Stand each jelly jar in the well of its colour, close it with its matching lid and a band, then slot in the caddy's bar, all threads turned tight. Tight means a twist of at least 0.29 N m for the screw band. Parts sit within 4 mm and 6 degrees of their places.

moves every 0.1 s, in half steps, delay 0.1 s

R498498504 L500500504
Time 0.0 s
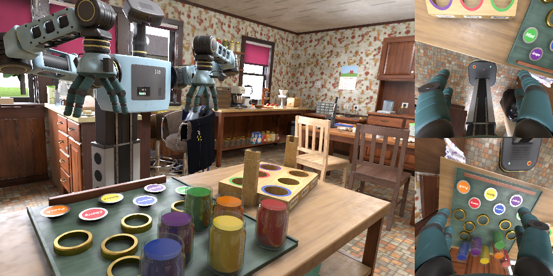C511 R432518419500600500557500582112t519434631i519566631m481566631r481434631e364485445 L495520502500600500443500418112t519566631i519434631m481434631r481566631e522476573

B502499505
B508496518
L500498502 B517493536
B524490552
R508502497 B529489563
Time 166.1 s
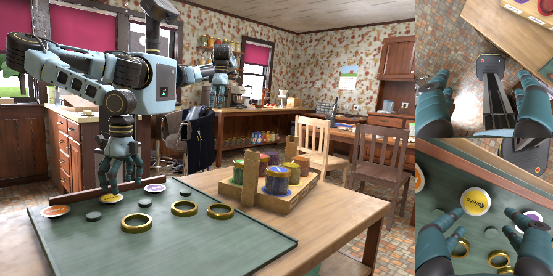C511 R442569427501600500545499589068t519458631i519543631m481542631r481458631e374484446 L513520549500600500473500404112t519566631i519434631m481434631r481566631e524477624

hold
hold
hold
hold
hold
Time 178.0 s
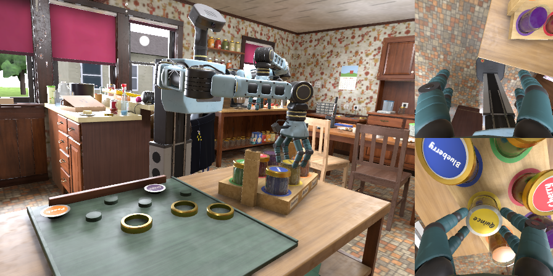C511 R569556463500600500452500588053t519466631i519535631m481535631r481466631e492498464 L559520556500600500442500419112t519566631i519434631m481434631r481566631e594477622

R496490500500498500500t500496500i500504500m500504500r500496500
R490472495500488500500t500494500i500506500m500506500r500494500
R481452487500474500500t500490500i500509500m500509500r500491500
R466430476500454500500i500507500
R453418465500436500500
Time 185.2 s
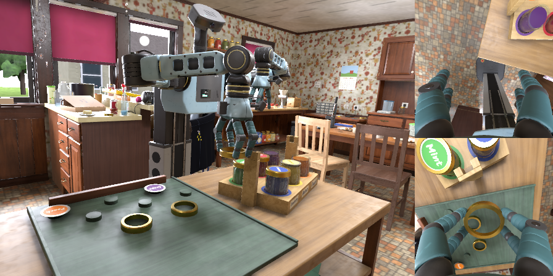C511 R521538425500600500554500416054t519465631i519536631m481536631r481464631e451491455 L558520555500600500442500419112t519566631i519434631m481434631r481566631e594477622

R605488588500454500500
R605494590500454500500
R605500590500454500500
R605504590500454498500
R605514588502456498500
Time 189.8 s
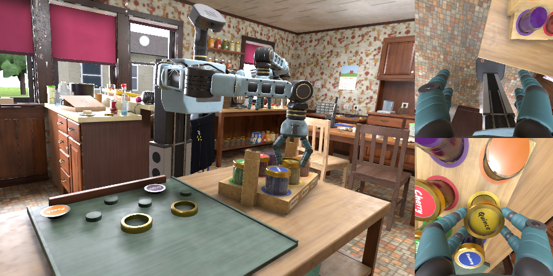C511 R569555463500600500595500467054t519465631i519536631m481536631r481465631e492497464 L559520556500600500442500419112t519566631i519434631m481434631r481566631e594477622

R498508502500582500500i501475494m501475494r501523495
R498508502500610500500i501475495m501475495r501523495
R500508502500628500500i501475495m501475495r501523495
R500508502500634500500i501475495m501475495r501523495
R500506500500636500500i501475495m501475495r501523495
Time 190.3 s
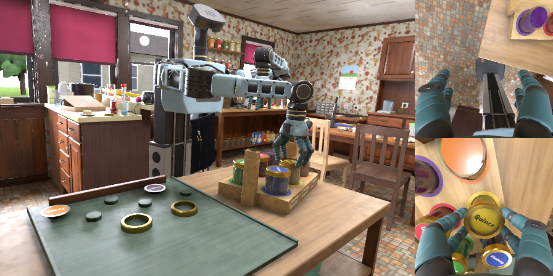C511 R569556463500600500546500411054t519466631i519536631m481536631r481465631e493498464 L558520556500600500442500419112t519566631i519434631m481434631r481566631e594477622

R498506500500636500500i501475495m501475495r501523495
R500508500500636500500i501475495m501475495r501523495
R500508500500636498500i501475495m501475495r501523495
R498506500500636498500i501475495m501475495r501523495
R498506500500636500500i501475495m501475495r501523495
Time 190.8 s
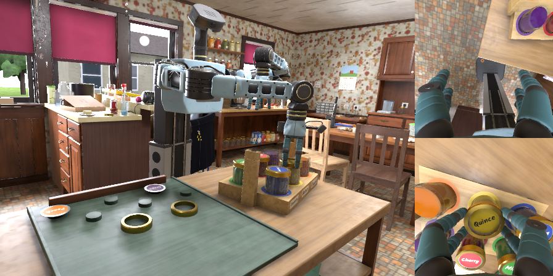C511 R569556463500600500449500414054t519466631i519536631m481536631r481465631e493499464 L558520556500600500442500419112t519566631i519434631m481434631r481566631e594477622

R498508500500636500500i501475495m501475495r501523495
R498508500500636500500i501475495m501475495r501523495
R498506500500636500500i501475495m501475495r501523495
R498506500500636500500i502475495m502475495r501523495
R498508500500636500500i502475495m502475495r501523495
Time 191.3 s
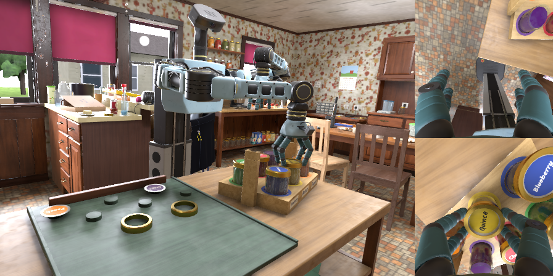C511 R569556463500600500401500486054t519466631i519536631m481536631r481465631e493500464 L558520556500600500442500419112t519566631i519434631m481434631r481566631e594477622

R498508500500636500500i502475495m502475495r502523495e504502502
R498506500500636500500i502475495m502475495r502523495e504502502
R498506500500636500500i502475495m502475495r502523495
R498506500500636500500i502475495m502475495r502523495
R498508500500636500500i502475495m502475495r502523495
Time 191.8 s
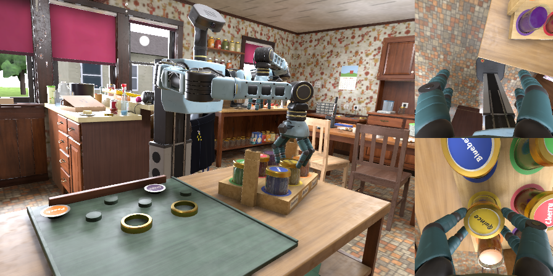C511 R569556463500600500443500582054t519466631i519536631m481536631r481465631e493500464 L558520556500600500442500419112t519566631i519434631m481434631r481566631e594477622

R496508500500636500500i502475495m502475495r502523495
R496508500500636500500i502475495m502475495r502523495
R498508500500636500500i502475495m502475495r502523495
R498508500500636500500i502474494m502475494r502523494
R498508500500636500500i502475495m502475495r502523495
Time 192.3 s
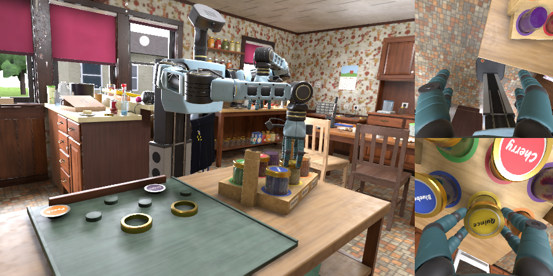C511 R569556463500600500539500592054t519465631i519536631m481536631r481465631e492502464 L558520556500600500442500419112t519566631i519434631m481434631r481566631e594477622

R498508500500632500500i502475495m502475495r502523495
R498506500500614500500i502475495m502475495r502523495
R498506500500590500500i502475495m502475495r502523495
R498506500500554500500i502475495m502475495r502523495
Ri502475495m502475495r502523495
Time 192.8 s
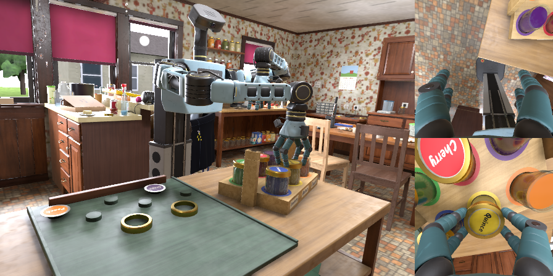C511 R569556463500600500592500539054t519465631i519536631m481536631r481465630e492503464 L558520556500600500442500419112t519566631i519434631m481434631r481566631e594477622

Ri502474495m502475495r502524495
R498506500i502474495m502475495r502524495
R498506500500502500500i502475495m502475495r502523495
Ri502475495m502475495r502523495
Ri502474495m502475495r502523495
Rt499511499i501480497m501481497r501518497
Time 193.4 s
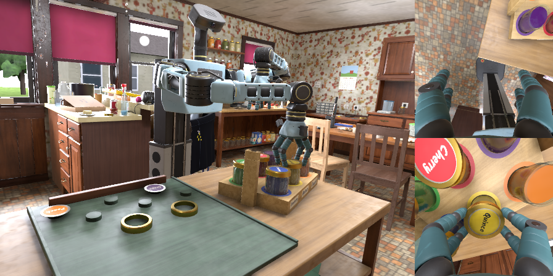C511 R569556463500600500594500535055t519465631i519536631m481536631r481465630e492503464 L558520556500600500442500419112t519566631i519434631m481434631r481566631e594477622

R498502500t500504499i500493499m500493499r500506499
R498500500500498502500t500499500i500501500m500501500r500499500
R500500500500490502500t500497500i500503500m500503500r500497500
R498500500500478500500t500495500i500505500m500505500r500495500
R498498500500454500500t500490500i500510500m500510500r500490500
R498498502500428500500t500490500m500507500r500492500
R498498502500400500500t500494500i500505500r500495500
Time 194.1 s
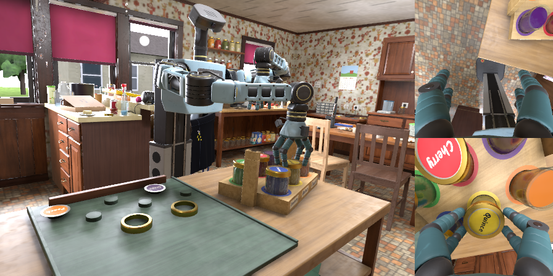C511 R569556463500600500589500546066t519459631i519542631m481541631r481459630e492503465 L559520556500600500442500419112t519566631i519434631m481434631r481566631e594477622

R498498502500380500500t500499500i500501500m500501500
R498498500500368500500i500499500
R498498500500364500500
R498498500500364500500r500500501
R498498502500364500500
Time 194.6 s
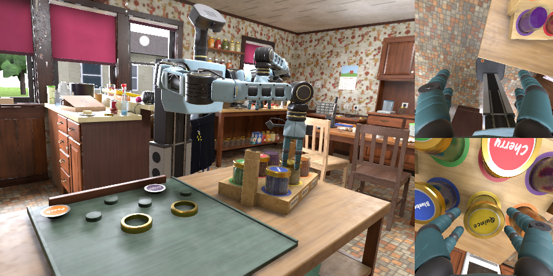C511 R569556463500600500513500599076t519454631i519546631m481546631r481454631e492501464 L559520556500600500442500419112t519566631i519434631m481434631r481566631e594477622

R498500502500364500500
R498500502500364500500
R498500502500364500500
R498498502500366500500
R498498500500386500500
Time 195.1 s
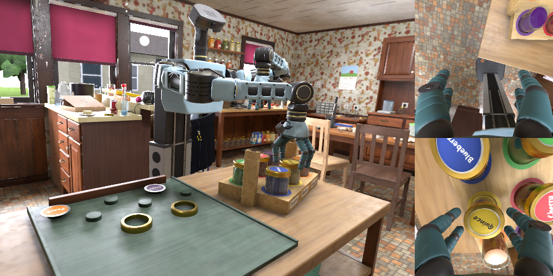C511 R569556463500600500422500563076t519454631i519546631m481546631r481454631e493500464 L559520556500600500442500419112t519566631i519434631m481434631r481566631e594477622

R498498500500412500500
R498498500500446500500
hold
hold
R498500502
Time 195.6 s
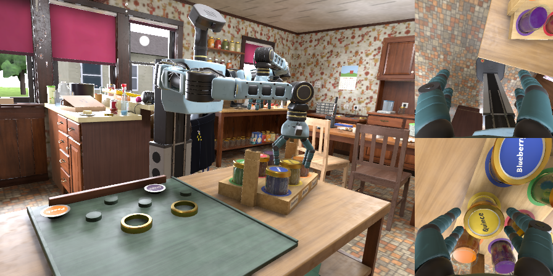C511 R569556463500600500401500517076t519454631i519546631m481546631r481454631e493500464 L559520556500600500442500419112t519566631i519434631m481434631r481566631e594477622

hold
hold
hold
R496498502t499513501i500488500m500488500r500511500
R496498502500504500500
Rt500512500i500488500m500488500r500511500
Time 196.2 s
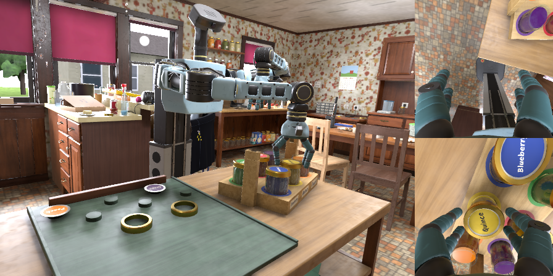C511 R569556463500600500402500517060t518462632i519539631m481538631r481461632e492500464 L559520556500600500442500419112t519566631i519434631m481434631r481566631e594477622

R498498502500506498500t500499500i500489500m500490500r500511500
R498502502500506498500t500513498i500481497m500481497r500519497
R498506502500506500500t500527493i500462488m500461488r500538488
R498512500500506500500t500538486i500449475m500449475r500552475
R498516500500506500500
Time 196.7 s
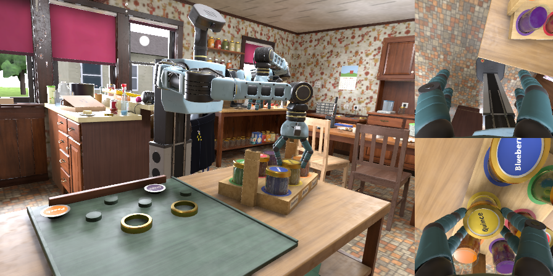C511 R569556463500600500402500521054t519465631i519535631m481535631r481464631e492500464 L558520556500600500442500419112t519566631i519434631m481434631r481566631e594477622

R498520500500506500500t499535487r500550476
R498522500500506500500
R498522500500514500500
R498524500500528500500
R498524500500552500500
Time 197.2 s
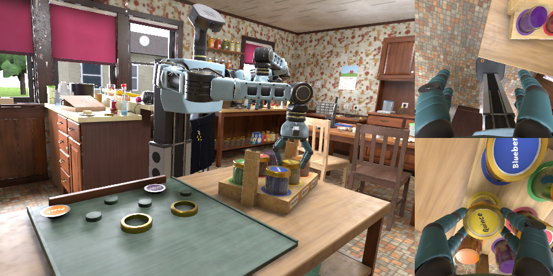C511 R569557463500600500405500530053t519466630i519535631m481535631r481465631e493501465 L558520556500600500442500419112t519566631i519434631m481434631r481566631e594477622

R498526500500580500500
R498526500500600500500
R498524500500610500500
R498524500500612500500
R498524500500612502500
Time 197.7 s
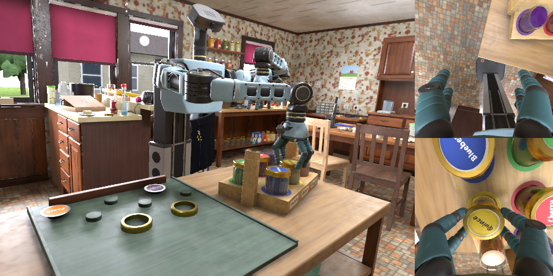C511 R569557463501600500445500584053t519466630i519535631m481535631r481465631e493502465 L558520556500600500442500419112t519566631i519434631m481434631r481566631e594478621

R498526500500612502500
R498524500500614502500
R498524500500606500500
R498524500500592502500
R498524500500578502500
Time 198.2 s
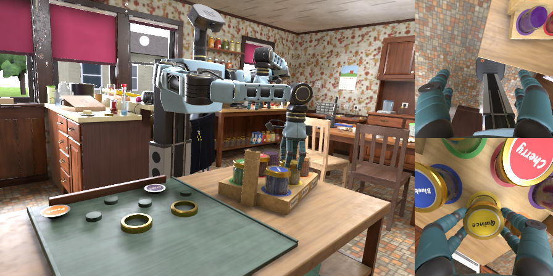C511 R569557463501600500515500599053t519466630i519535631m481535631r481465631e493503465 L558520556500600500442500419112t519566631i519434631m481434631r481566631e594478621

R498526500500572502500
R498526500500570502500
R498524500500570502500
R498524500500570502500
R498526500500572502500
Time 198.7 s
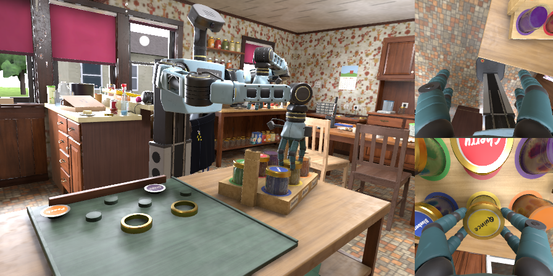C511 R569557463501600500567500574053t519466630i519535631m481535631r481465631e493504465 L558520556500600500442500419112t519566631i519434631m481434631r481566631e594478622

R498526500500572502500
R498526500500572502500
R498524500500558502500
R498524500500536502500
hold
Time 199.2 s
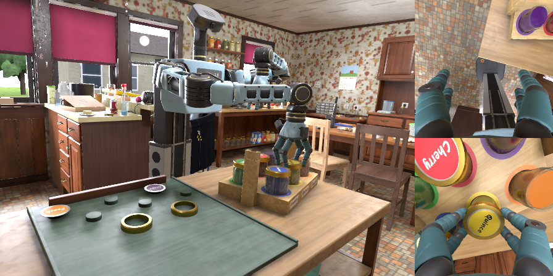C511 R569557464501600499593500538053t519466630i519535631m481535631r481465631e493504465 L558520556500600500442500419112t519566631i519434631m481434631r481566631e594478622

hold
hold
R500502498500500500500
hold
hold
hold
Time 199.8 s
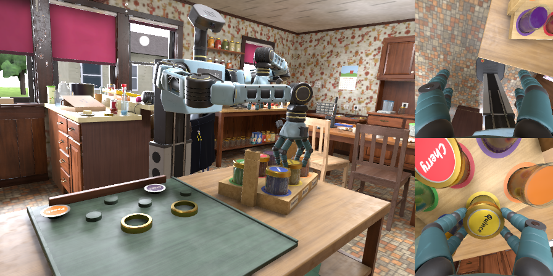C511 R570557463501600500593500537053t519466630i519535631m481535631r481465631e493504465 L559520556500600500442500419112t519566631i519434631m481434631r481566631e594478622

hold
R500502500t499527492i500460485m500460485r500540485
R500498498t500509499i500485498m500485498r500515498
R500496498t500499500i500501500m500501500r500499500
R498490498t500497500i500503500m500503500r500497500
R488474499500498500500t500496500i500505500m500505500r500496500
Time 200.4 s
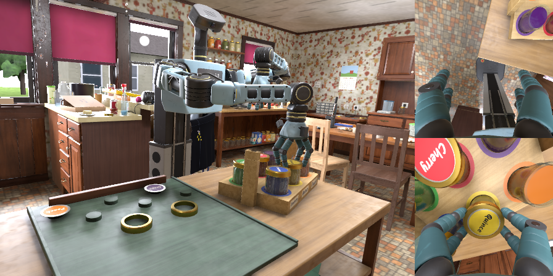C511 R570557463501600500593500537056t520464630i519536631m481536631r481463631e493504465 L559520556500600500442500419112t519566631i519434631m481434631r481566631e594477622

R472458498500496500500t499494501i500506500m500506500r500495500
R439450495500490500500t499495501i500505500
R407452489500482500500t499497501i500503500
R380466483500476500500i500501500m500501500r500499500
R368480482500474502500t500501500i500499500
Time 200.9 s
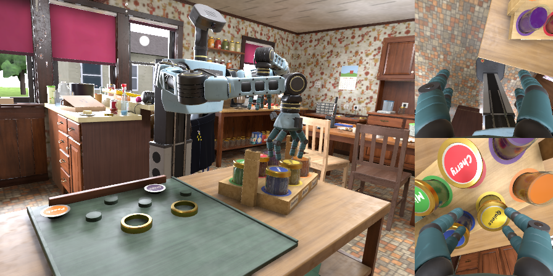C511 R559548462501600499590499543070t519457631i519543631m481542631r481458631e479501458 L559520556500600500442500419112t519566631i519434631m481434631r481566631e594477622

R362496480500472502500
R362506482502472504500
R360512483502472502500
R360514483502472504500
R360514483500472502500
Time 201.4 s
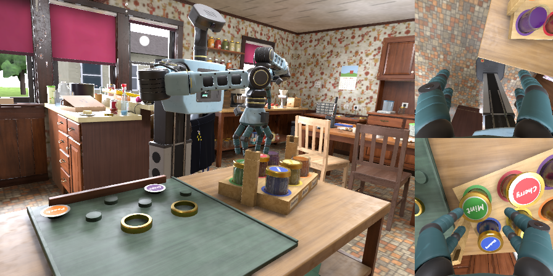C511 R530548457502600499580499560068t519458631i519542631m481542631r481458631e450499455 L558520555500600500442500419112t519566631i519434631m481434631r481566631e594477622

R362514484500472504500
R362514484500472502500
R364518484502474502500
R366532484502474502500
R370546484500474502500
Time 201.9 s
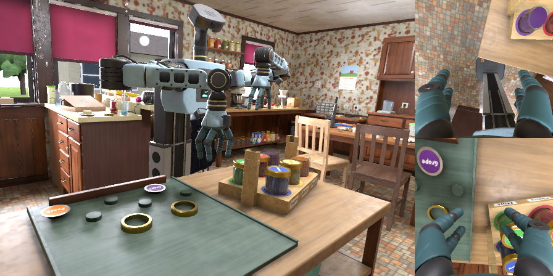C511 R501551453501600500566499575068t519458631i519542631m481542631r481458631e422492465 L558520555500600500442500419112t519566631i519434631m481434631r481566631e594477622

R376556483500474502500
R379562485500476502500e433464563
R383562485500476502500e442468561
R387560487498478502500e452474556
R405552489498482502500
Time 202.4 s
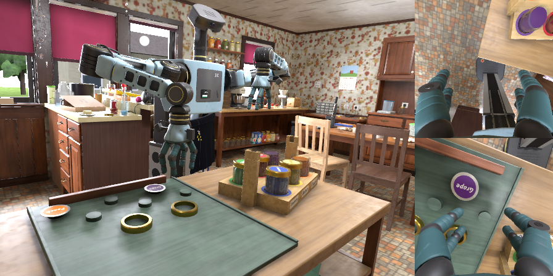C511 R475564450501600500551499586068t519458631i519542631m481542631r481458631e407483479 L558520555500600500442500419112t519566631i519434631m481434631r481566631e594478622

R425542494500486502500
R458526497
hold
hold
R498498502498500500500
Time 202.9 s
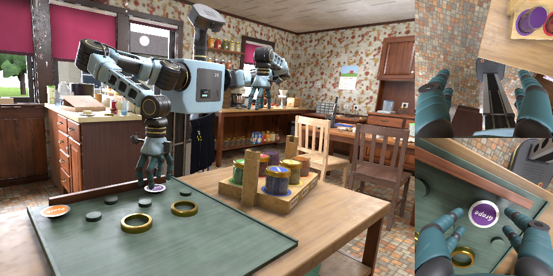C511 R463571448500600501543499590068t519458631i519542631m481542631r481458631e404481483 L558520555500600500442500419112t519566631i519434631m481434631r481566631e594477622

hold
hold
R500508504
R500518504
R500526504
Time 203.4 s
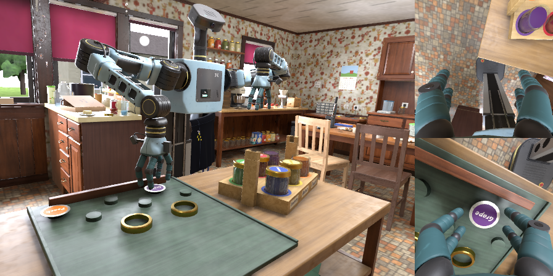C511 R462572448500600500543500590068t519458631i519542631m481542631r481458631e404481483 L558520555500600500442500419112t519566631i519434631m481434631r481566631e594477622

R500528502
R500524502
R500516502
hold
hold
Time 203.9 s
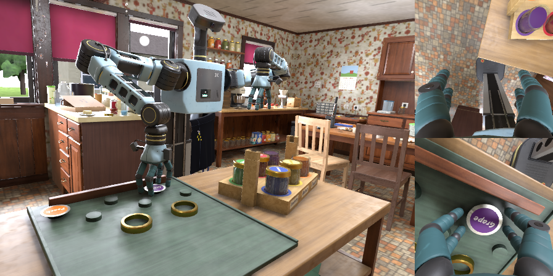C511 R463577448500600500543500590068t519458631i519542631m481542631r481458631e406482480 L558520555500600500442500419112t519566631i519434631m481434631r481566631e594477622

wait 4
R500498504
hold
hold
hold
R500500502500498500500t500506500i500494500m500494500r500506500
R500500502500496500500t500501500i500498500m500498500r500502500
R500500502500494500500t500501500i500498500m500498500r500502500
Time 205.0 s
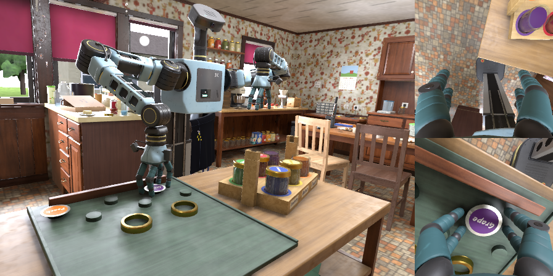C511 R463578448500600500543500590062t519461631i519539631m481540631r481461631e406482480 L558520555500600500442500419112t519566631i519434631m481434631r481566631e594477622

R500498502500494500500t500505500i500495500m500495500r500505500
R500498502500494500500t500505500
R498498504500494500500t500505500i500495500m500495500
R498498504500492500500t500505500i500495500m500495500r500505500
R500494504500490500500t500501500i500498500m500498500r500502500
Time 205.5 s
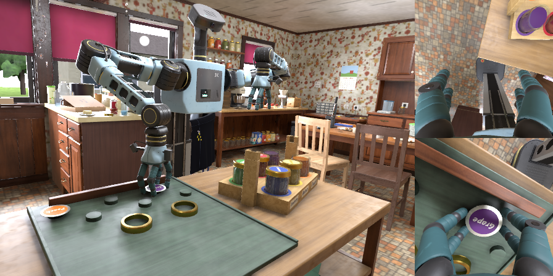C511 R463578448500600500538500592053t519466631i519535631m481535631r481465631e406482480 L558520555500600500442500419112t519566631i519434631m481434631r481566631e594477622

R511480507500488500500
R523464514500486500500
R550454530500478500500
R576452544500468500500
R596452555500460500500t500501500
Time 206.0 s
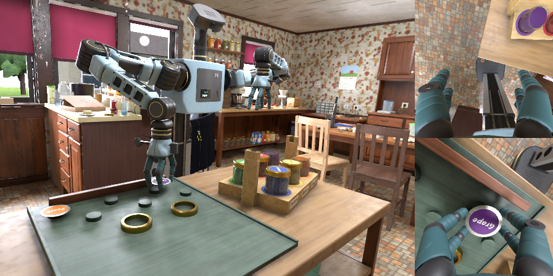C511 R470571452500600500525500597052t519466631i519534631m481535631r481466631e407483479 L558520555500600500442500419112t519566631i519434631m481434631r481566631e594477622

R605454558500456500500
R609454560500454500500
R609456562500454498500
R607454562500454498500
R607454560500456498500
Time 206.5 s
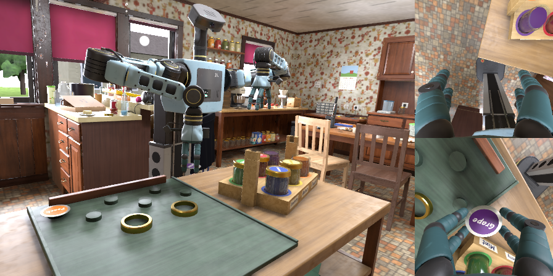C511 R493561465500600500492500600052t519466631i519534631m481535631r481466631e418490467 L558520555500600500442500419112t519566631i519434631m481434631r481566631e594477621

R607454560500456500500
R609456562500454500500
R609458562500454500500e627536456
R607460562502454498500e630526468
R607464560500456498500e631518478
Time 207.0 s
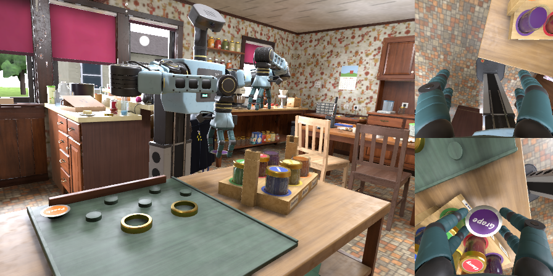C511 R517552477499600500459500591052t519466631i519534631m481535631r481466631e444499457 L558520555500600500442500419112t519566631i519434631m481434631r481566631e594477621

R607470560500454498500e634516490
R607478562500454498500
R607484562500454498500
R607492562500456500500
R607498560500456498500
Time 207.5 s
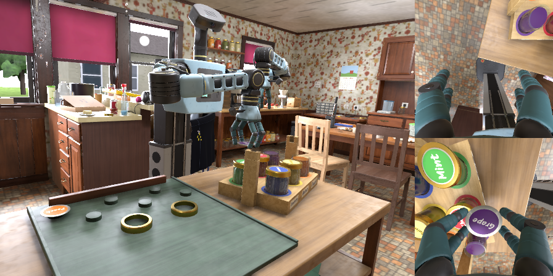C511 R540547490499600500431500572052t519466631i519534631m481535631r481466631e473502457 L559520555500600500442500419112t519566631i519434631m481434631r481566631e594477621

R605506558500456498500
R599510557500458498500
R582518548500464498500
R561520535500474498500
R536518519502484496500
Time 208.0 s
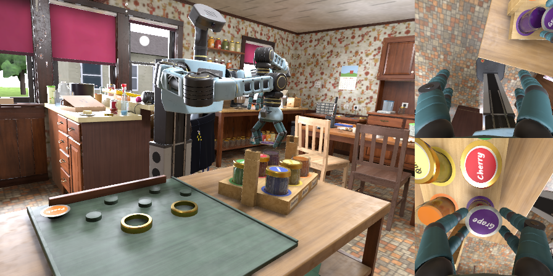C511 R559549500499600500414499550052t519466631i519534631m481535631r481466631e491503464 L559520556500600500442500419112t519566631i519434631m481434631r481566631e594477621

hold
hold
R496500498500500498500
hold
R498500500
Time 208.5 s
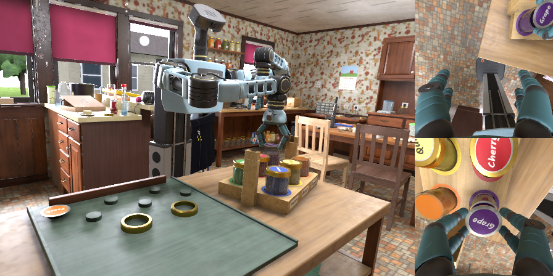C511 R562551502500600500411500546052t519466631i519534631m481535631r481466631e495504466 L558520556500600500442500419112t519566631i519434631m481434631r481566631e594477622

R498508500
R496516500
R496522500
R496524500
R498520500
